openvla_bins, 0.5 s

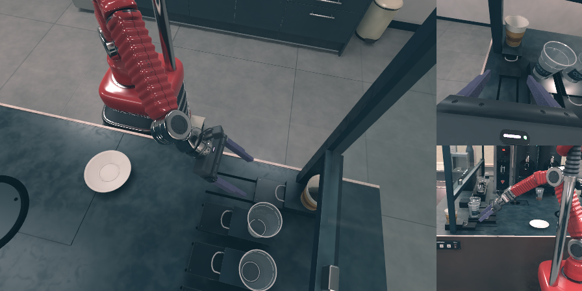R 79 89 756, 71 48 52, -24 85 -46, 104. Camera 806, 3 -47 -88

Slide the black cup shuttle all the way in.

129 130 129 128 126 125 207
